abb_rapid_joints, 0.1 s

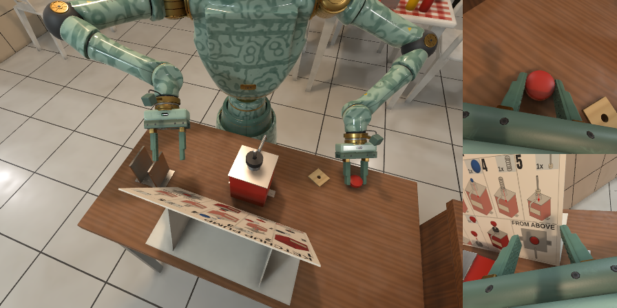R joints 113 54 -121 131 43 -77 -58, 551 -211 192, 82 6 -56, 5 -100 -3, 60. L joints 46 69 -74 117 17 -59 -78, 512 345 19, 76 5 -65, 7 -100 0, 40. Torso joints 265. Camera 923 -18 732, -58 -4 -81, -4 100 -2
T_ROB_R: MoveAbsJ [113.3,53.8,-120.7,131.2,42.7,-76.6,-58.3], vmax, fine, tool0;
T_ROB_R: g_MoveTo 60.1;
T_ROB_L: MoveAbsJ [46.4,69.3,-73.9,117.2,16.6,-58.7,-78.0], vmax, fine, tool0;
T_ROB_L: g_MoveTo 40.1;
Set_torso [264.9];

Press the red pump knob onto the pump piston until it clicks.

T_ROB_R: MoveAbsJ [113.4,53.9,-120.7,131.3,42.7,-76.6,-58.3], vmax, fine, tool0;
T_ROB_L: MoveAbsJ [47.6,70.5,-73.4,119.4,19.4,-60.3,-78.9], vmax, fine, tool0;
T_ROB_L: g_MoveTo 30.3;
